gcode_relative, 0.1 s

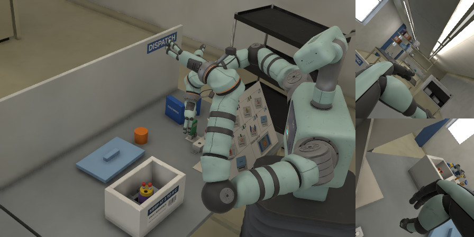R 429 -269 996, 1 0 -100, 10 100 1, 31, tips 12 17 105, 18 61 106, 3 61 106. L 443 62 1507, 23 -97 8, -97 -24 -9, 81, tips 13 10 103, 18 -89 104, 3 -89 105. Base. Camera 335 1277 2036, 8 -84 -54, -99 -14 7

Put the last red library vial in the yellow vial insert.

T1 G91 G1 X-10.9 Y-17.5 Z-3.2 A0.1 B-0.2 C0.5 S30.8
T2 G91 G1 X-0.2 Y-0.4 Z0.1
